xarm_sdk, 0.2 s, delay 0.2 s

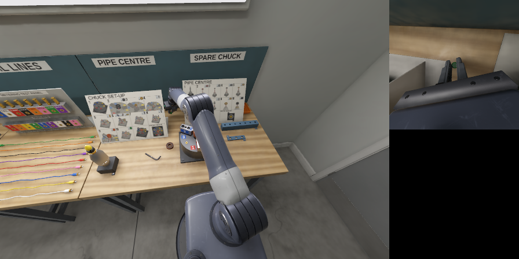R 744 259 53, 32 26 -91, 41 -91 -11, 14. Base. Head -5 50. Camera 19 148 699, 64 -6 -77, -9 -100 0
arm.set_servo_cartesian([743.6, 258.5, 52.9, -172.8, -23.3, 21.5])
arm.set_gripper_position(109)
base.move(0.0, 0.0, 0.0)
head.move(-5.1, 50.1)

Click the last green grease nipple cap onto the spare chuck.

arm.set_servo_cartesian([695.0, 235.7, 85.9, -168.5, -21.3, 16.5])
arm.set_gripper_position(0)
base.move(0.1, 0.0, 0.0)
